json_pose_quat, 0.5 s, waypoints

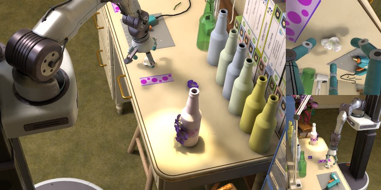R 422 313 42, 22 19 -96, -20 97 14, 68, tips 0 -41 123, 36 21 123, -35 20 123. Camera 111 -858 1216, 16 64 -75, 97 -24 1
{"arm": {"position": [0.422, 0.313, 0.042], "rotation": [0.119, -0.090, 0.985, 0.084], "gripper": 0.068, "thumb": [0.000, -0.041, 0.123], "index": [0.036, 0.021, 0.123], "middle": [-0.035, 0.020, 0.123]}}

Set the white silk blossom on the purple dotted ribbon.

{"arm": {"position": [0.428, 0.314, 0.018], "rotation": [0.118, -0.090, 0.985, 0.082], "middle": [-0.036, 0.021, 0.123]}}
